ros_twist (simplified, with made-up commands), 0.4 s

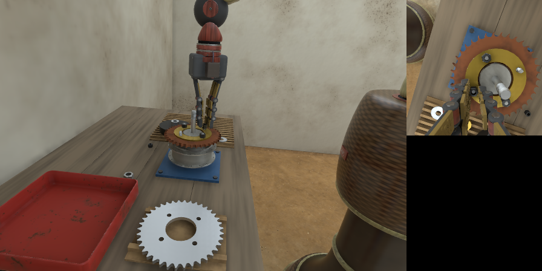R 623 141 132, -1 0 -100, 83 55 -1, 13. Camera 465 744 356, 23 -89 -40, -96 -28 6

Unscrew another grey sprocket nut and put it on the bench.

twist: {linear: {x: 0.000, y: 0.001, z: 0.005}, angular: {x: 0.00, y: -0.01, z: 0.50}}
gripper: {position: 0.009}
